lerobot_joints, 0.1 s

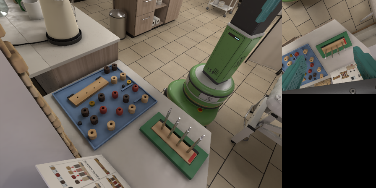R joints -114 110 75 98 -112 -101 11, 545 364 1221, 0 0 -100, 0 100 0, 94. Torso joints 432. Base. Camera 1025 512 1366, -38 -52 -77, -88 47 11
{"j1.pos": -113.7, "j2.pos": 110.1, "j3.pos": 75.4, "j4.pos": 97.7, "j5.pos": -112.3, "j6.pos": -100.8, "j7.pos": 11.3, "grip.pos": 100, "t1.pos": 432.0, "forward.pos": 0.0, "left.pos": 0.0, "turn_left.pos": 0.0}

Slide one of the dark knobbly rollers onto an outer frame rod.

{"j1.pos": -113.8, "j2.pos": 110.1, "j3.pos": 75.4, "j4.pos": 97.8, "j5.pos": -112.3, "j6.pos": -100.9, "j7.pos": 11.3, "grip.pos": 100, "t1.pos": 432.0, "forward.pos": 17.6, "left.pos": 13.1, "turn_left.pos": 0.0}
